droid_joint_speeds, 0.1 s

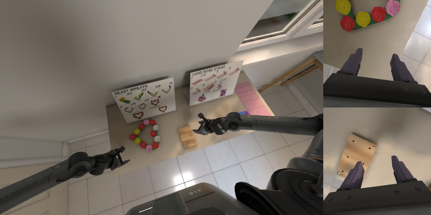R joints 47 77 -101 122 -26 -32 -102, 290 -308 108, 24 16 -96, 56 -83 0, 66. L joints 70 65 -123 129 -34 -28 -124, 250 218 132, 6 -28 -96, -97 -23 0, 66. Torso joints 586. Base. Camera 214 -16 893, 35 -10 -93, -28 -96 0

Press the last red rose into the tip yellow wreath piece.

done
